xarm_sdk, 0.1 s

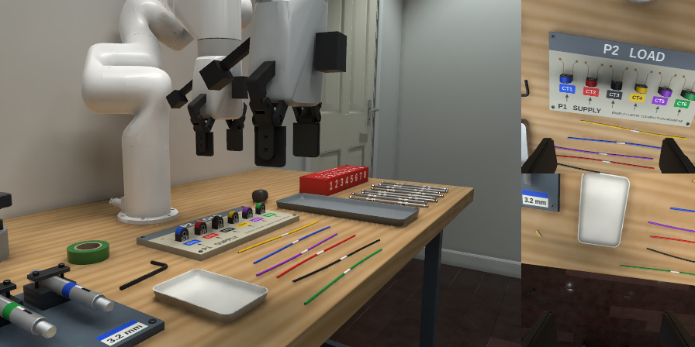R 500 62 988, 0 0 -100, 0 100 0, 89. L 277 277 966, 0 0 -100, 0 100 0, 89. Camera 686 -373 1033, -45 88 -15, 89 45 0
right.set_servo_cartesian([500.2, 62.3, 987.6, -180.0, 0.0, -180.0])
right.set_gripper_position(850)
left.set_servo_cartesian([276.9, 276.9, 966.0, 180.0, 0.0, -180.0])
left.set_gripper_position(850)

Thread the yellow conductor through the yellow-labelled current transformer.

left.set_gripper_position(468)
